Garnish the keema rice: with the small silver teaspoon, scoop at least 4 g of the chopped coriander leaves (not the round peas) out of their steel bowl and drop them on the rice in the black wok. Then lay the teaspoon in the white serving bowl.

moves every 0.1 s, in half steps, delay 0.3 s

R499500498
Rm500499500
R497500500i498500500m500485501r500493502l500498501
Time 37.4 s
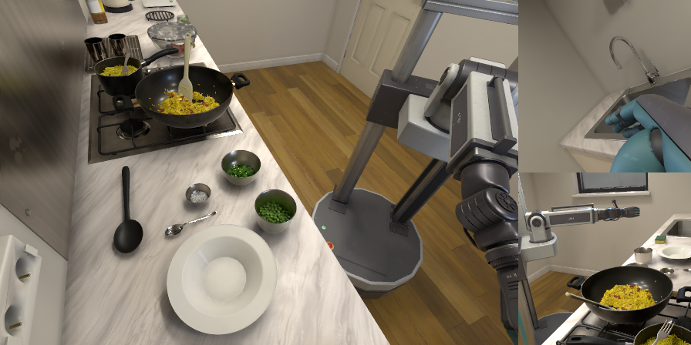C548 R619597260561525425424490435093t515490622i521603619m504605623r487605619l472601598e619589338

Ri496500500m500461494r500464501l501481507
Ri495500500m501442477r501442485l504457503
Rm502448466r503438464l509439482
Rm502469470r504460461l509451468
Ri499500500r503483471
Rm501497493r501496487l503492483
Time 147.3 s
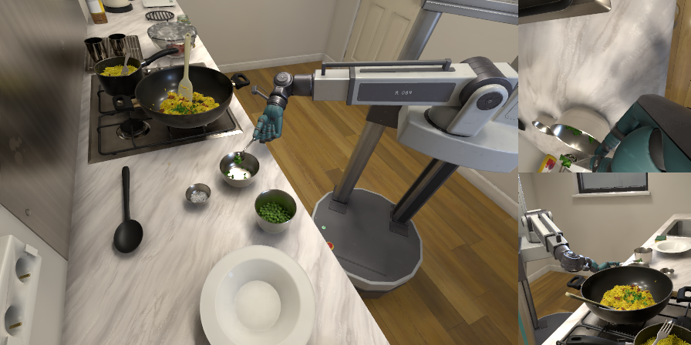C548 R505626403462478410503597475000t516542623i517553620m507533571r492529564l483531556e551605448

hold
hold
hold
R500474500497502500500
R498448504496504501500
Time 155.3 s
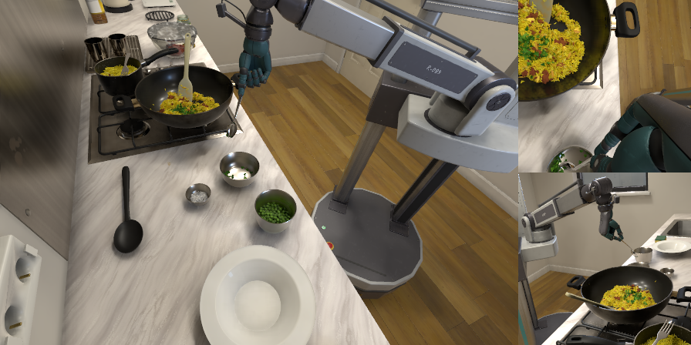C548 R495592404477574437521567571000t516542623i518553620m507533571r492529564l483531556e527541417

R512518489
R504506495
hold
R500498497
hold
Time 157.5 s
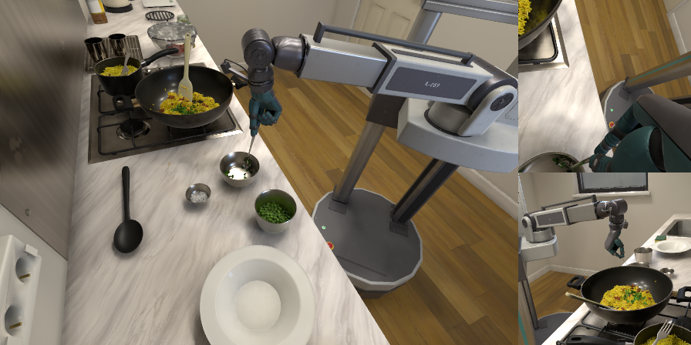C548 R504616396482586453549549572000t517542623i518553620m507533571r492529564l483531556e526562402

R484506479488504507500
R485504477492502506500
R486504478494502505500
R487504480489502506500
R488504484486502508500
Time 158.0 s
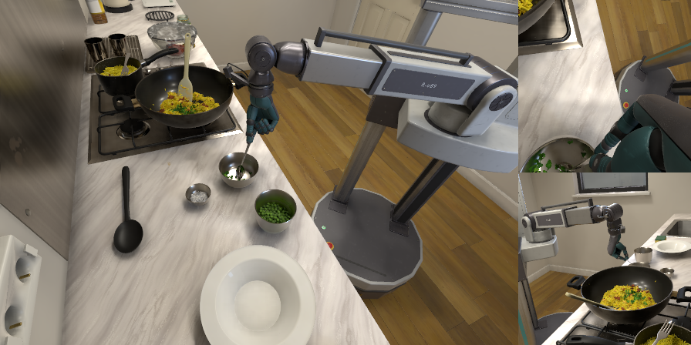C548 R500619391473575440546565561000t517542623i518554620m507533571r492529564l483531556e528566406

R495506494478500511500
R501508504474500515500
R507510512472500516500
R508514514474500515500
R507516512475500514500
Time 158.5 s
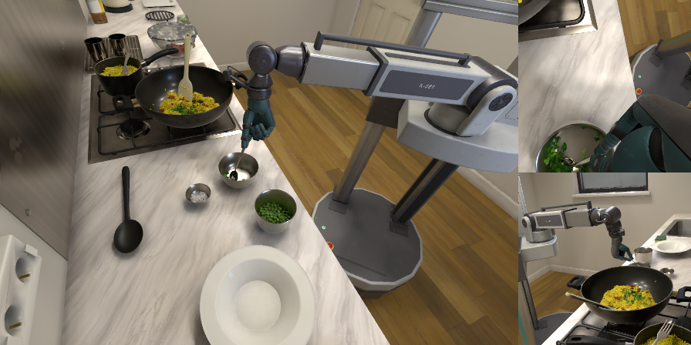C548 R498621389466562429540578548000t517542623i518553620m507533571r492529564l483531556e531570411

R507516510477502513500
R507516510478500511500
R507516510480500510500
R506516508480500510500
R507518510478500511500
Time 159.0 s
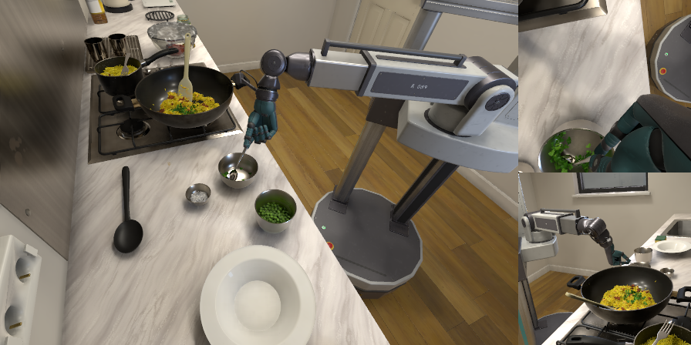C548 R499624392460539417530591528000t517542623i518553620m507533571r492529564l483531556e539580424

R506518508477500513500
R505518506477500513500
R504520505477500513500
R504520505478500514500
R505518506475500514500
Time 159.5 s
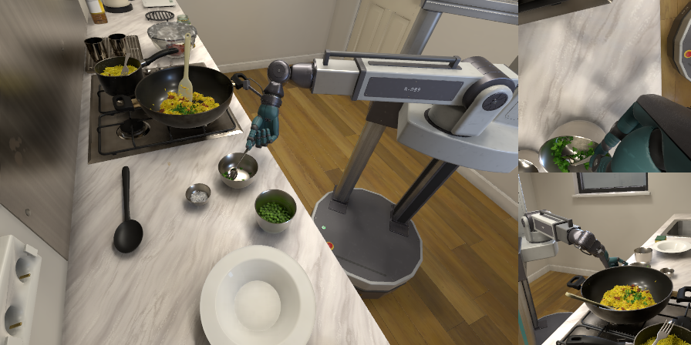C548 R501628394457516411519598508000t517542623i518553620m507533571r492529564l483531556e545591433

R507514510475500514500
R510508513475500514500
R512502516477498513500
R512494519480496510500
R512488519482496509500
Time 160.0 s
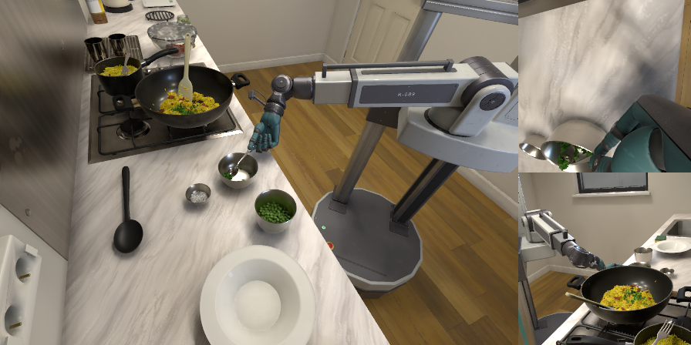C548 R502631396456492410508599487000t517542623i518553620m507533571r492529564l483531556e549602439

R508478514484494509500
R504472509488494507500
R501482504
R502494499498498501500
hold
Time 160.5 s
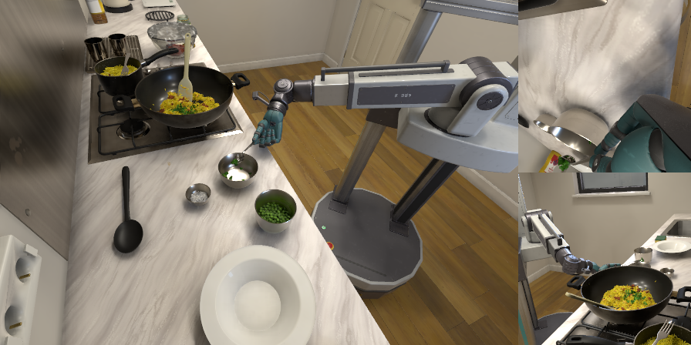C548 R505627402461472412499595470000t517542623i518553620m507533571r492529564l483531556e552609447

hold
hold
hold
hold
hold
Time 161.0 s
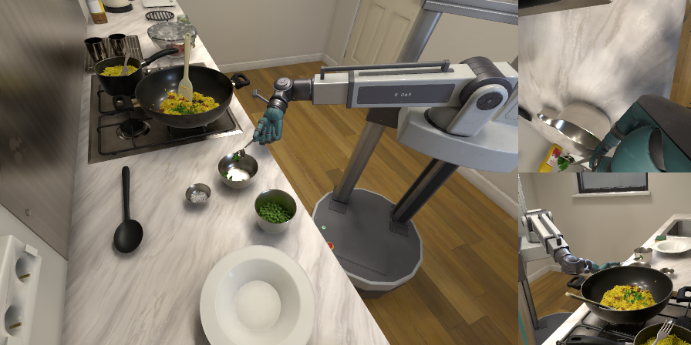C548 R505626402463470412499595468000t517542623i518553620m507533571r492529564l483531556e551608448

R499496498
R498476501499502498500
R498452504498504497500
R499438506496504495500
R498436507498506494500
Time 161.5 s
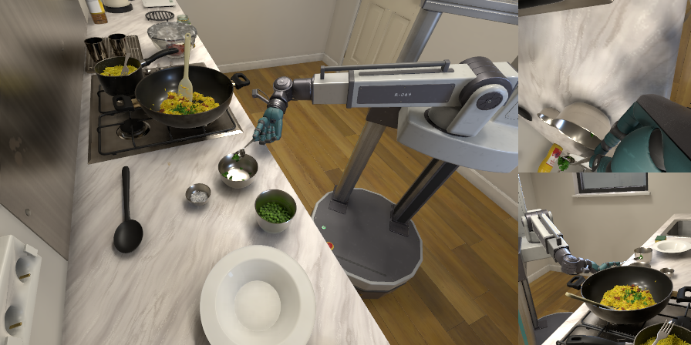C548 R505625402463470412499595468000t517542623i518553620m507533571r492529564l483531556e551608448

R493436513498506494500
R486436521499506496500
R475438534500508497500
R467440545502510499500
R460442550503512498500
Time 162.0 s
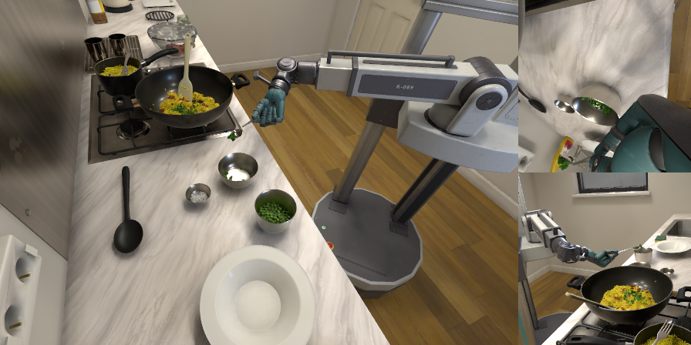C548 R503606406456471415503594467000t517542623i518553620m507533571r492529564l483531556e552592451

R460446553503512498500
R455456557503510498500
R452468562506510498500
R449484564506510498500
R447496566505508496500
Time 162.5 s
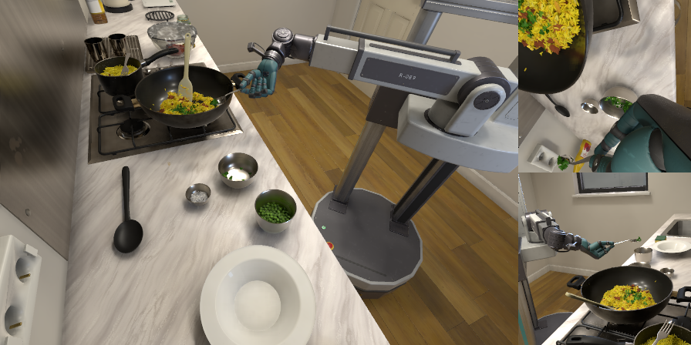C548 R493593419448475418502595469000t517542623i518553620m507533571r492529564l483531556e547580458

R445500567505508496500
R444500565508508497500
R447500566508508497500
R447500566508508497500
R447502566509508496500
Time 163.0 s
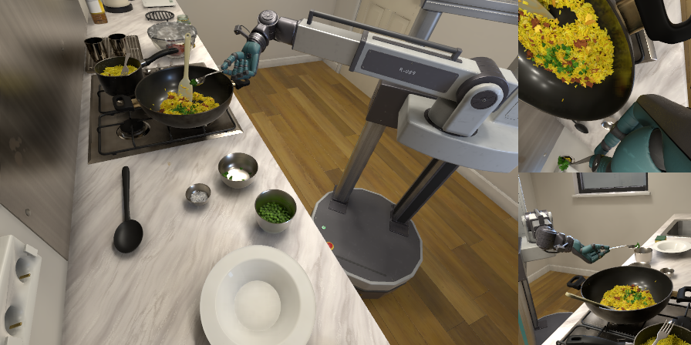C548 R476590440441482421503597475000t517542623i518553620m507533571r492529564l483531556e531573475

R446502561515506493500
R449506552536502491500
R453510541554498489500
R463510524563490497500
R472506509566480507500
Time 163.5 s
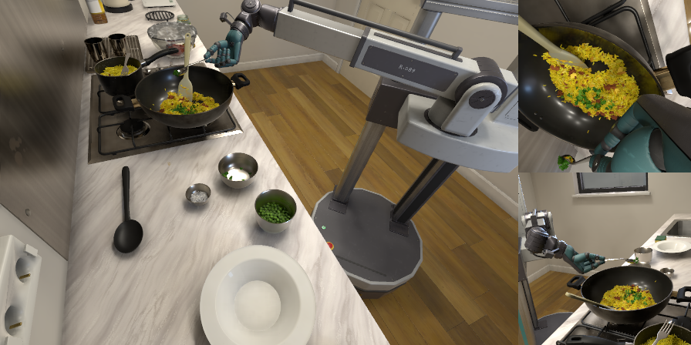C548 R462592457437494423507599486000t517542623i518553620m507533571r492529564l483531556e520570486

R481502502560470520500
R488498497551462531500
R491498494548460536500
R491498494546460538500
R491498494546458538500
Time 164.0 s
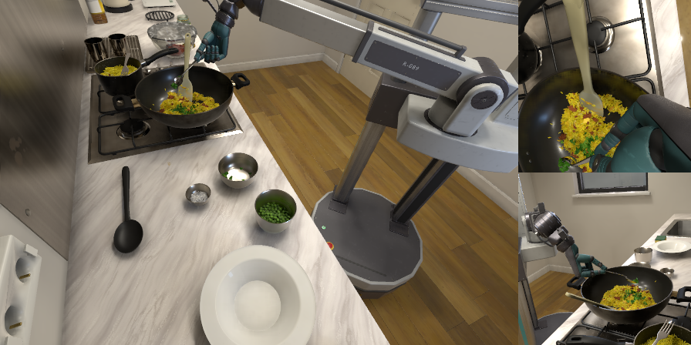C548 R454595463451536420490589545000t517542623i518553620m507533571r492529564l483531556e508557480

R494498495545458536500
R494496492545458536500
R494494492544458537500
R494494492542456536500
R497494492541456537500
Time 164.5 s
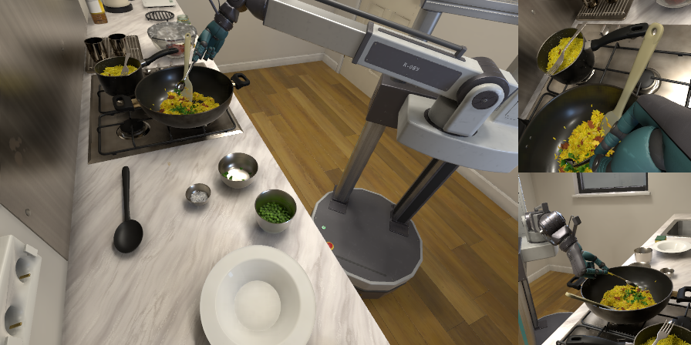C548 R452596462467556424442552563000t517542623i518553620m507533571r492529564l483531556e511559475

R498494491539454535500
R499492488539452535500
R497492487539450535500t504526486i503479490
R499492488539452535500
R499494488538452536500
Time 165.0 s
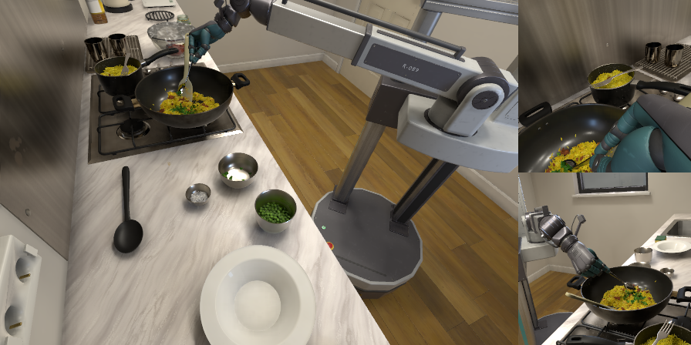C548 R451595461476574437408504540000t517542623i518553620m507533571r492529564l483531556e513562475

R499494488538450536500
R500494490538452534500
R500496490536458531500
R501496492527466525500
R502496493519476518500
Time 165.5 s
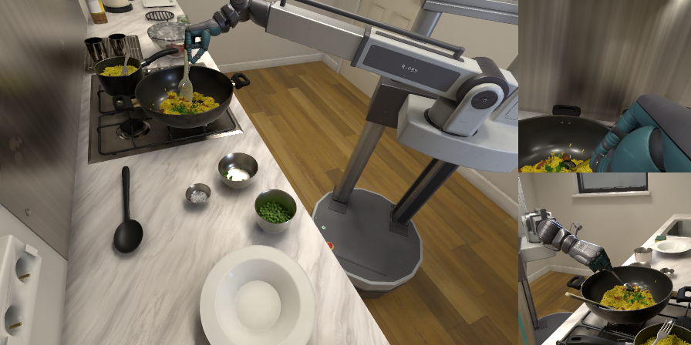C548 R450594459474586456407466489000t517542623i518553620m507533571r492529564l483531556e512564479

R502498496510488510500
hold
R500498497500498500500
hold
hold
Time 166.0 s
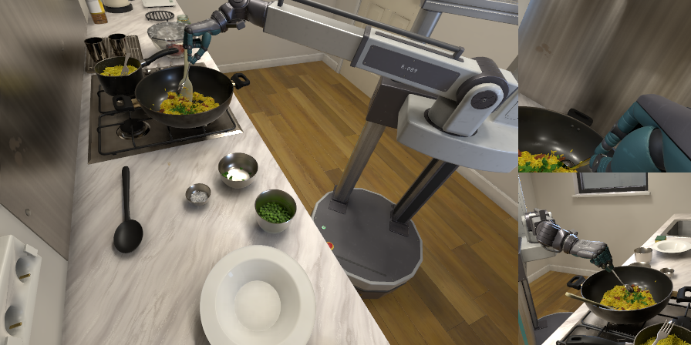C548 R450594458469588464416457467000t517542623i518553620m507533571r492529564l483531556e511565480

hold
hold
hold
R502498496
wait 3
R502494499493514490500
R502488499485528481500
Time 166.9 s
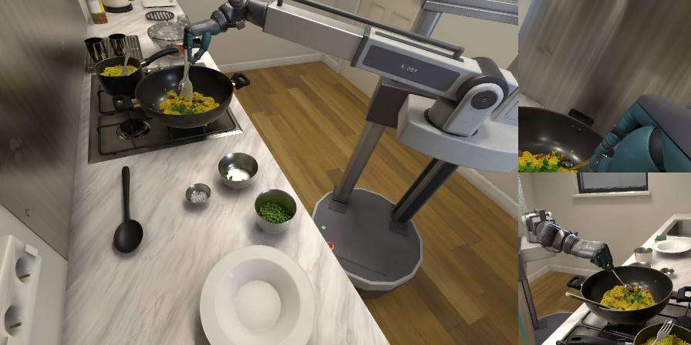C548 R450594458469588464416457466000t517542623i518553620m507533571r492529564l483531556e510565480

R502484496477538473500
R502484496472546466500
R502482496469550463500
R502480496469552463500
R504482495469554463500
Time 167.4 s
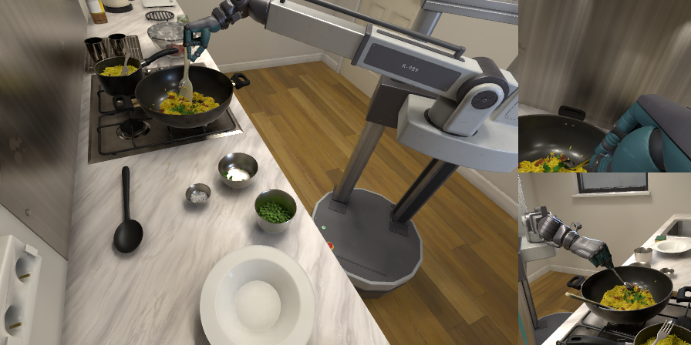C548 R450591458475587458405469492000t517542623i518553620m507533571r492529564l483531556e512562477

R508480491468554461500
R514478482470554460500
R519478475470554460500
R524476472471552462500
R527476467471552459500t503526487
